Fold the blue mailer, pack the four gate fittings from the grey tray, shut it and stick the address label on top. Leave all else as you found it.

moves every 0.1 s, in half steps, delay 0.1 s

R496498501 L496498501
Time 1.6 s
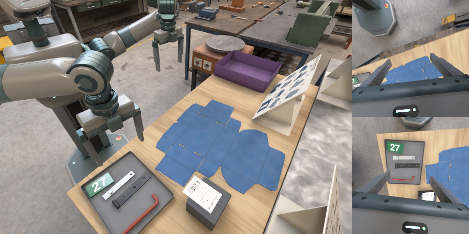C544 R457611328500600500577500564128e372557335 L491607453500600500577500564128e486568533

R496494501 L496494501
R496482501e507488503 L496482501e502482498
R496464501e507470503 L498464500e502464498
R496446501e507452503 L496444501e502448498
R496432501e507444507 L496432501e501438496
R496428501e507442507 L496428501e499436496
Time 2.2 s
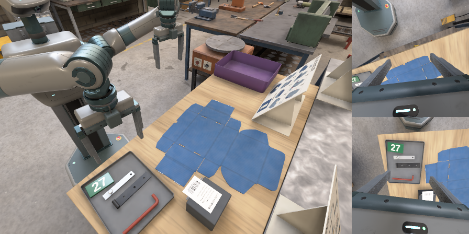C544 R457606328500600500577500564128e372552335 L491603453500600500577500564128e486564533

R496430501e507442507 L496430501e499436496
R496438501e507446505 L496436501e499440496
R496442501e507448505 L496442501e502444498
R496446501e507450503 L498444500e502446498
R496448501e506450501 L498448500e502446498
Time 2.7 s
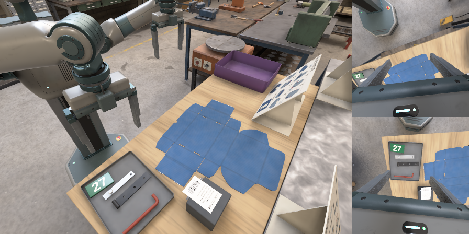C544 R456593328500600500577500564128e372540335 L490589454500600500577500564128e486551533

R496456501e506454499 L496456501e502450500
R496472501e506470499 L496470501
R496486501
hold
hold
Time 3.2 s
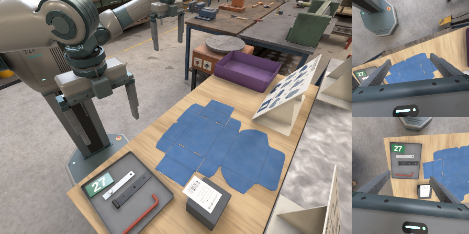C544 R456586329500600500577500564128e372531335 L490582454500600500577500564128e486543533

hold
hold
hold
B502505504
B508515513
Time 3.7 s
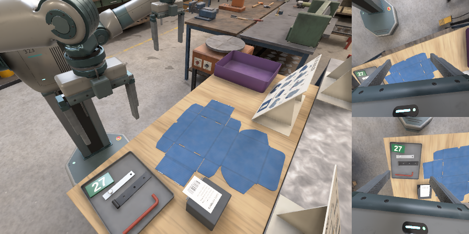C544 R457585329500600500577500564128e372531335 L491582454500600500577500564128e486543533

B514528524
B519539533
L511506506 B523548540
B525554545
B526556548
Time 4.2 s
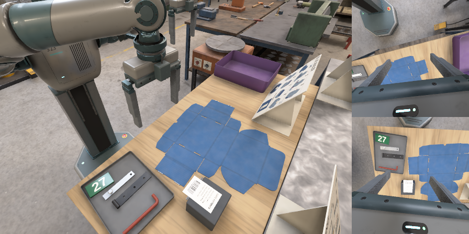C544 R491586347500600500569500572128e401531343 L511582475500600500569500572128e496543551

B525555547
B524551543
B520543537
B516533529
B510522519
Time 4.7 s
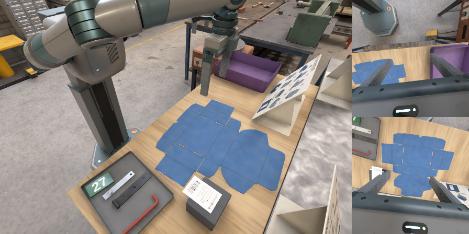C544 R534586382499600500557501582128e447531363 L534582511500600500557500582128e507542584

B505509508
hold
hold
hold
hold
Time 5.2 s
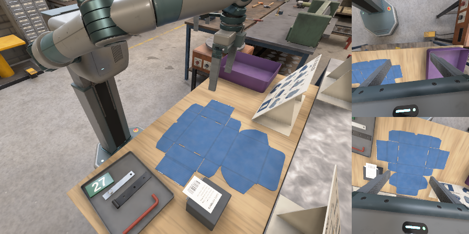C544 R538585385500600500556500583128e456531367 L535581515500600500556500583128e509542591

hold
hold
hold
hold
hold
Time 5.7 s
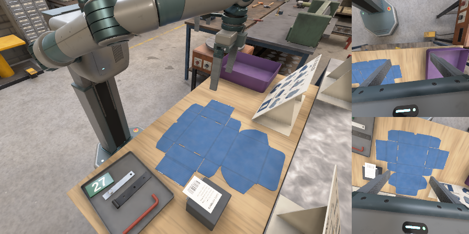C544 R540585387500600500555500583128e457531368 L536582516500600500555500583128e509542591

hold
hold
hold
R496498501
R497500505504502497500
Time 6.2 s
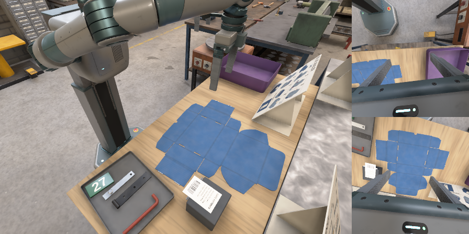C544 R540585387500600500555500583128e457531368 L536582516500600500555500583128e509543591

R500504512508504497500
R504508524512508496500e504510499
R507512535517512493500e503508495
R511512547523516492500e501508494
R512514555527520492500e499510490
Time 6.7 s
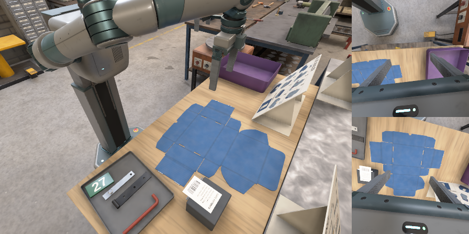C544 R541587391502600507559493580128e457532367 L536582516500600500555500583128e509542591

R514514565533524493500e500514488
R515512575540528494500e498516484
R517508582546532495500e497518480
R517502588550538496500e496520476
R518496594557544502500e494522475
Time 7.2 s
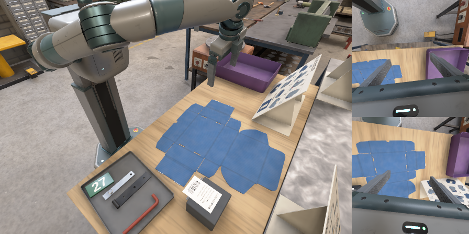C544 R545590405510595530572472563128e455533364 L536582516500600500555500583128e509542591

R519486598561548505500e492524473
R521476596566554510500e492524471
R522468592571560518500e487526468
R525458583577564525500e487528466
R527452573582568532500e484530464
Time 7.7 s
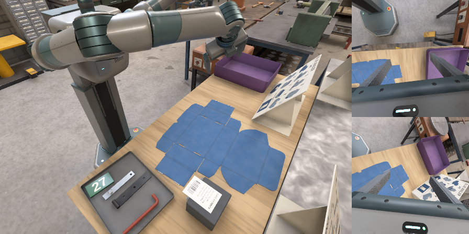C544 R549587424522575562590460517128e453536358 L536582516500600500555500583128e509542591

R533448558587572539500e484532464
R538448537590576547500e482534460
R545452515591578555500e482534462
R549460491594580563500e480536461
R552476468595582568500e478536461
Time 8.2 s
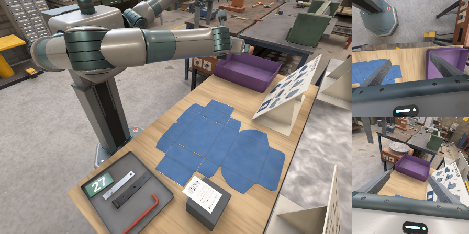C544 R557577434543541581589499454128e449541350 L536582516500600500555500583128e509542591

R550496446596584574500
R547520426597586580500
R539550407598586584500
R526578393596588587500
R509608385592588589500
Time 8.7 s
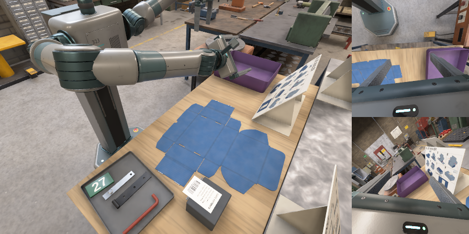C544 R568579421572522565531575441128e443547342 L536582516500600500555500583128e509543591

R488632378589590592500
R467648376586592590500
R448654372582596589500
R433644366577598583500
R424626362572602576500
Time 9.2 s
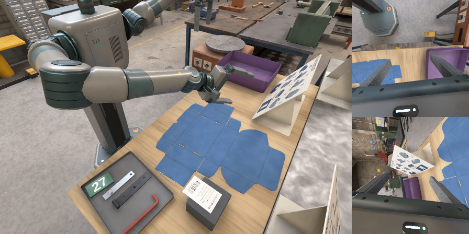C544 R564607397585543531453588505128e437554334 L536582516500600500555500583128e509543591

R418606359569604568500
R413588364564604563500
R408572370559604558500e470522476
R399560384554600552500e468520477
R390552399548596549500e473520480
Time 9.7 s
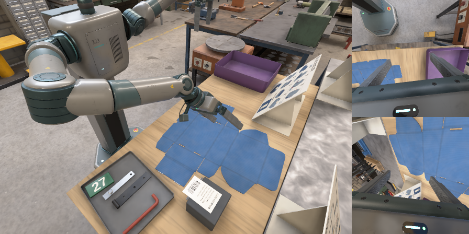C544 R548628369569573502453543577128e429558328 L536582516500600500555500583128e509543591

R384544414544592548500e473516482
R382538429539586547500e478514485
R382532443535580543500e473514484
R384524457531574542500e476514485
R388516466526568539500e482516489
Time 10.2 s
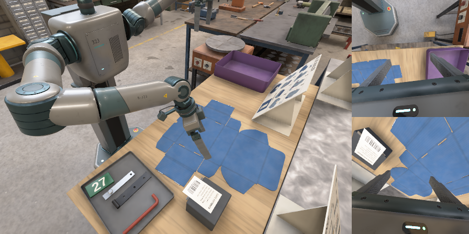C544 R525637353539592493502507600128e422562323 L536582516500600500555500583128e509543591

R397510475522560537500e480512489
R406504482517552534500e482510491
R415500489515546530500e489508494
R426498491512538526500e491506495
R436496493510532523500e491506495
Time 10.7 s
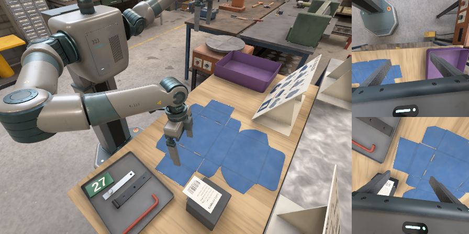C544 R505639349513599496541498591128e417564321 L536582516500600500555500583128e509543591

R447496496507526519500e493504497
R459494496506520515500e498506498
R471496496503514510500
R482496499
hold
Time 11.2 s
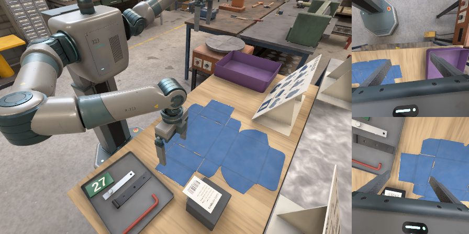C544 R496639348501600500555500583128e415565319 L536582516500600500555500583128e509543591

R494498499500500502500
hold
hold
R498498500
hold
hold
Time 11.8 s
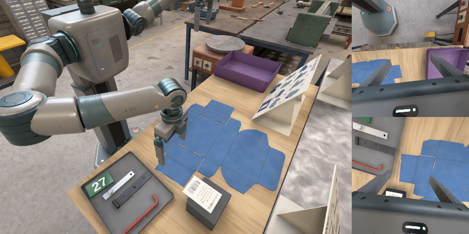C544 R495639348500600500556500583128e415565319 L536582516500600500555500583128e509543591

R496498501
R494496499
hold
hold
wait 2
L505520455494520499500
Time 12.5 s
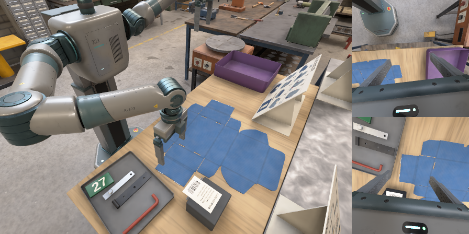C544 R495638348500600500556500583128e415565319 L536582516500600500555500583128e509543591

L513542409488538498500
R498500500 L517560374483554496500
L521566359481558495460e544468433
L521568355481560495460
L521570355479560495460
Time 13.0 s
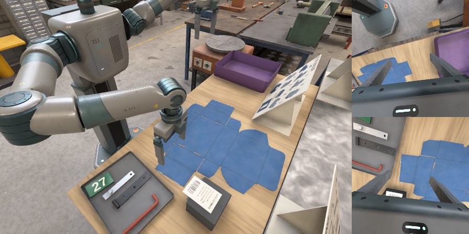C544 R495639348500600500556500583128e415565319 L539590499500600493574505567110e514539584

L521570357479562495500
L521570357477562495500
L521570355477562495500e558502402
L521568355477560495500
L521568355479560495500
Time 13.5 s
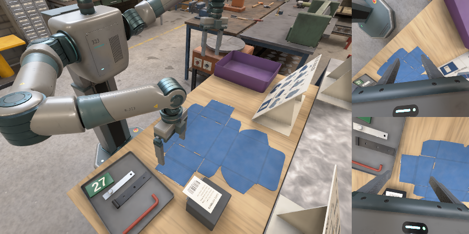C544 R495639348500600500556500583128e415565319 L544604471497598481595509529070e526536566

L521568355479560495500
L523570355479560495500
L523570355477560495500e552550375
L523570355477560495500e546556374
L521570355477562495500
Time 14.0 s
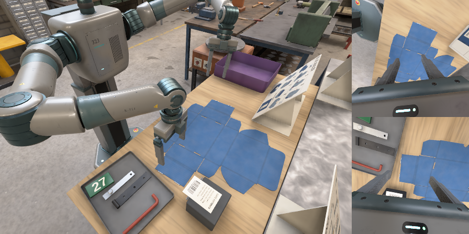C544 R495639348500600500556500583128e415565319 L549619442488595471599508486070e537542543

L521568355477560495500
L520566363479558495500
L513548401483540496500
L506526445489522496500
hold
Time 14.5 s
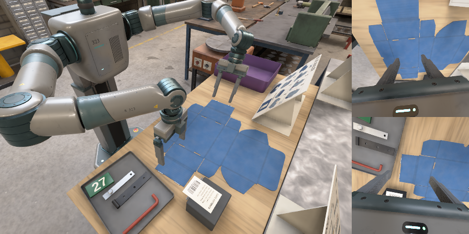C544 R495639348500600500556500583128e415565319 L554632414477591466585502447070e544556518

hold
hold
L500498500500500500500
hold
hold
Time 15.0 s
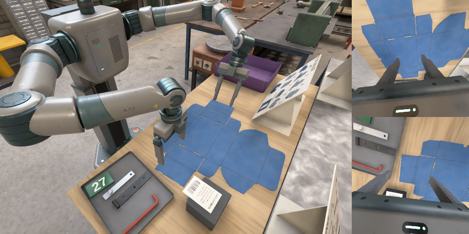C544 R495638348500600500556500583128e414565319 L554633412477591465583499444070e544558516

hold
R501542496502500498500 L487534480e501516469
R505588491504500497500 L479572457e502534445
R508628487504500497500 L470608438e501554427
R510636484505500495472 L471618430e500568417
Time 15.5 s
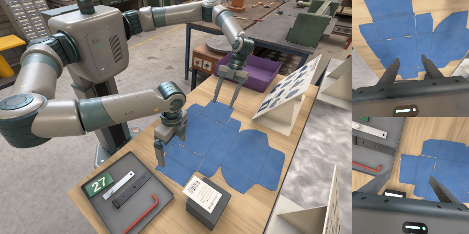C544 R495644348500600501555499583128e415568319 L553638409477591465583500444070e544559512

R508616489 L469618430e496572418
R503588493 L470614436e492574420
R500564500 L475598453e492562436
R498548502 L484580472
R498530502 L492564489
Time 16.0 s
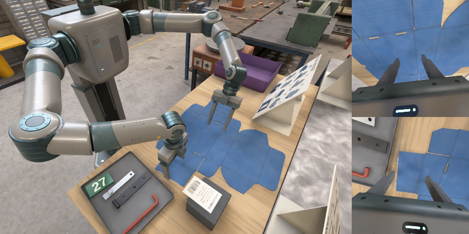C544 R497666345502600503555496583100e415580319 L548662395476591465583501444070e544572497

L497552496
L498536500
hold
hold
hold
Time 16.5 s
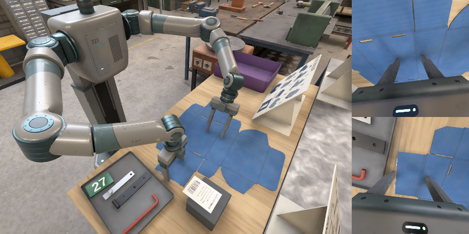C544 R497670345503600502555496583100e416582320 L547668394476590464583500444070e543577494

R502502502504500499500
R505500505
R510498511
R513498516504500497500
R512496514
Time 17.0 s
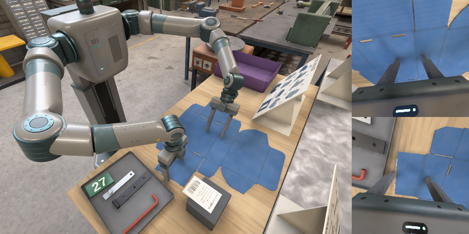C544 R497670346502600503555496583100e416583320 L547668394476590465583500444070e543578494

R507492509504500497500
R507482509507500495500
R507470509509500495500
R510456511515500490500
R513444516518500487500
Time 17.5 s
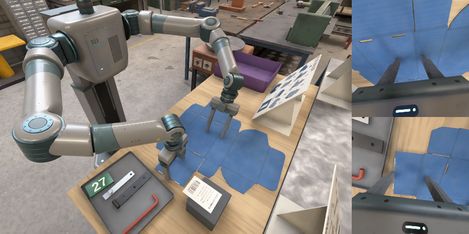C544 R498668347504600506555493583102e416583320 L547668394476591465583500444070e543577494

R515436522524500484500
R521432529526500482500
R526434537529500479500
R531438544531498479500e476502491
R536446553531498479500e483506494
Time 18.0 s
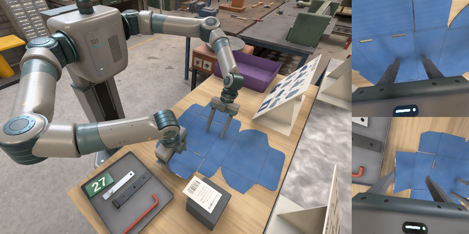C544 R499656349513597519554477581102e409581317 L547668394476591465583500444070e543577494

R539456557530498481500
R531474546522500485500
hold
hold
hold
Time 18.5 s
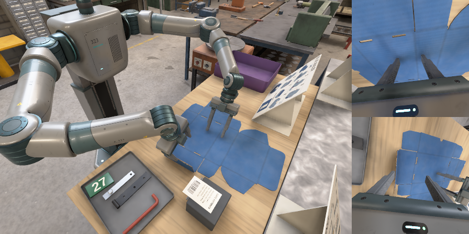C544 R505646357522592533551460576100e407581316 L547668394476590465583500444070e543578494

hold
R492516487496500503500
R481518468487500508500
R484496458478500515500
R500466460472500518500
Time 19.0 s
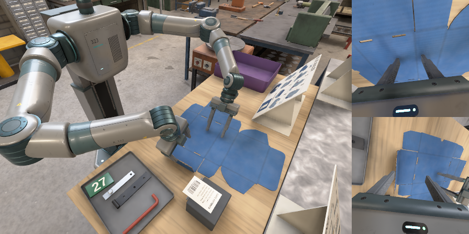C544 R504647356521593531552462577100e407580316 L547668394476590465583500444070e543578494

R544460469470500519500
R584476477472500518500e624460556
R615502485476500518500e647476577
R624520487478500515500e651490590
R604552494481500511500e628514584
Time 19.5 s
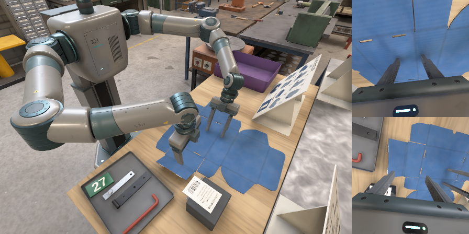C544 R513644349509599514555483582100e424573323 L547668394476590465583500444070e543577494

R579584500485500508500e598536574
R549612503488500504500
R531620503492500503500
R515592504494500501500
R507554503
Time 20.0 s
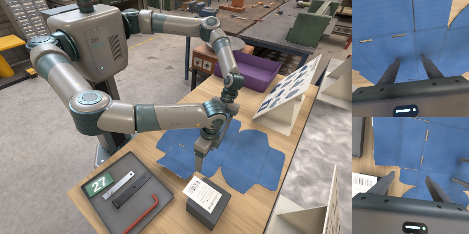C544 R528659349502600505555495583100e443579337 L547668394476590464583500444070e543577494

hold
R500506500
hold
hold
hold
hold
